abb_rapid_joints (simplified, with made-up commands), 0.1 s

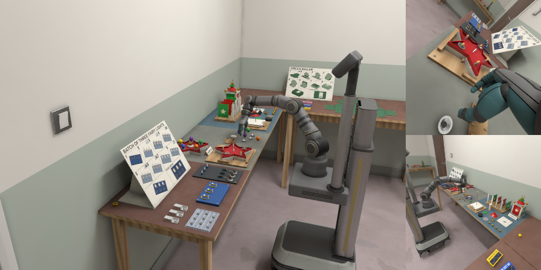R joints 36 36 16 65 28 85 -101, 518 -110 852, 0 1 -100, 27 96 1, 24, tips 12 14 105, 12 65 105, 5 36 62. Torso joints 350. Base. Camera 26 1868 1640, 34 -87 -37, -93 -36 -1
MoveAbsJ [35.9,36.4,15.9,65.2,27.9,85.0,-100.5], v10, fine, tool0;
g_MoveTo 24.1;
Set_thumb [12.2,13.8,104.7];
Set_index [12.2,64.7,105.4];
Set_middle [5.4,36.2,61.9];
Set_torso [350.2];
Set_base [0.0,0.0,0.0];

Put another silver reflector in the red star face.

MoveAbsJ [37.9,40.1,15.0,61.3,26.9,87.1,-103.2], v200, fine, tool0;
g_MoveTo 24.3;
Set_thumb [12.4,13.5,104.7];
Set_middle [5.4,36.2,62.0];
Set_base [0.0,0.1,0.0];
